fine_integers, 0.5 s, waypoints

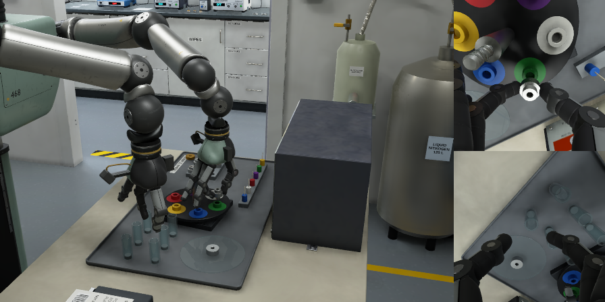R 586 -229 120, -1 0 -100, -78 62 1, 40, tips 0 -30 145, 23 101 131, 0 28 147, -23 101 131. L 653 9 81, 0 1 -100, 58 81 1, 18, tips 0 19 144, 23 -84 143, 0 -16 146, -23 -78 145. Base. Camera 1036 -1081 670, -29 88 -38, 95 31 0
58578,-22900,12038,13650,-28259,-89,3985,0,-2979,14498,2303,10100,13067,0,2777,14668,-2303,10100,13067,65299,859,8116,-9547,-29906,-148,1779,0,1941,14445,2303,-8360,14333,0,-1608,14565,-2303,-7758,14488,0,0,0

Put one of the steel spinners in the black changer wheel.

58588,-22893,12030,13644,-28254,-75,4029,0,-2950,14547,2303,10333,12914,0,2736,14650,-2303,10333,12915,65216,1095,8134,-9585,-29904,-144,338,0,853,14062,2303,-8929,13954,0,172,13854,-2303,-7728,14501,-4,-1,-3
